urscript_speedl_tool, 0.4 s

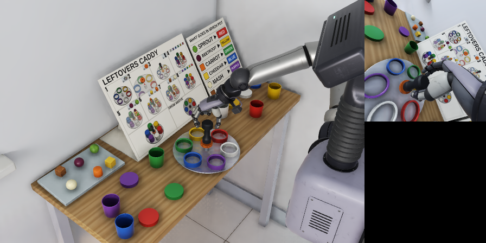R 78 832 1057, 0 100 0, -98 0 19, 49, tips 13 8 105, 20 70 105, 5 70 105, -9 34 55. Base. Camera 950, 0 61 79, 100 0 0

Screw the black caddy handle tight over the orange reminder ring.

speedl(in_tool([-0.004, -0.005, -0.002, 0.00, 0.00, -1.57]), a=5)
rq_move(99)
set_thumb([0.000, 0.000, 0.000])
set_index([0.000, 0.000, 0.000])
set_middle([0.000, 0.000, 0.000])
set_ring([0.000, 0.000, 0.000])
set_base([0.000, 0.000, 0.000])
